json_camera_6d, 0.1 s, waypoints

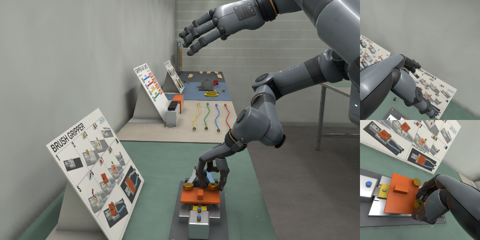R 95 187 1032, 1 97 24, -86 -11 50, 30, tips 17 23 124, 26 70 125, 6 70 124, -13 40 65. L 61 -194 827, -48 37 79, 80 -18 57, 96, tips 17 13 122, 29 -106 123, 6 -107 125, -18 -107 121. Base. Camera 505, 0 -97 -23
{"right": {"position": [0.095, 0.187, 1.032], "rotation": [-0.509, 0.215, -0.833, -0.861, -0.114, 0.496], "gripper": 0.030, "thumb": [0.017, 0.023, 0.124], "index": [0.026, 0.070, 0.125], "middle": [0.006, 0.070, 0.124], "ring": [-0.013, 0.040, 0.065]}, "left": {"position": [0.061, -0.194, 0.827], "rotation": [-0.360, -0.909, 0.209, 0.798, -0.183, 0.574], "gripper": 0.096, "thumb": [0.017, 0.013, 0.122], "index": [0.029, -0.106, 0.123], "middle": [0.006, -0.107, 0.125], "ring": [-0.018, -0.107, 0.121]}, "base": [0.000, 0.000, 0.000]}

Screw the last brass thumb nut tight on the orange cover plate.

{"right": {"position": [0.096, 0.187, 1.033], "rotation": [0.352, 0.225, -0.909, -0.936, 0.094, -0.339], "gripper": 0.030, "thumb": [0.017, 0.024, 0.124], "index": [0.025, 0.069, 0.125], "middle": [0.006, 0.070, 0.124], "ring": [-0.013, 0.040, 0.065]}, "left": {"position": [0.061, -0.194, 0.827], "rotation": [-0.359, -0.909, 0.210, 0.798, -0.183, 0.575], "gripper": 0.096, "thumb": [0.017, 0.013, 0.122], "index": [0.029, -0.106, 0.124], "middle": [0.006, -0.107, 0.125], "ring": [-0.018, -0.107, 0.121]}, "base": [0.000, 0.000, 0.000]}
